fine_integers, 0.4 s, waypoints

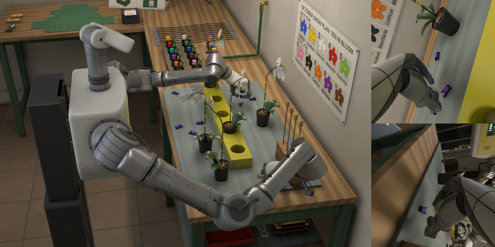R 637 -48 42, 15 69 -71, -98 21 0, 15, tips 16 29 122, 18 72 123, 7 47 81, -11 43 72. L 674 529 56, 24 36 -90, -86 51 -2, 9, tips 17 -32 121, 18 -68 122, 7 -47 78, -11 -43 70. Base. Camera 125 -1339 1163, 12 83 -54, 99 -16 -2
63740,-4762,4194,-15456,19137,6400,1459,1608,2878,12240,1784,7229,12341,675,4684,8054,-1067,4339,7163,67449,52898,5570,-13542,23688,2820,933,1668,-3183,12127,1831,-6771,12234,675,-4701,7800,-1075,-4347,6990,0,0,0

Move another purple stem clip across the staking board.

63709,-4752,4226,-15458,19135,6406,1457,1580,2905,12230,1708,7268,12380,669,4694,8101,-1066,4340,7188,67553,53529,4003,-15217,23335,3081,1312,1619,-3013,12177,1731,-7186,12307,671,-4689,8053,-1073,-4349,7226,-4,1,-2
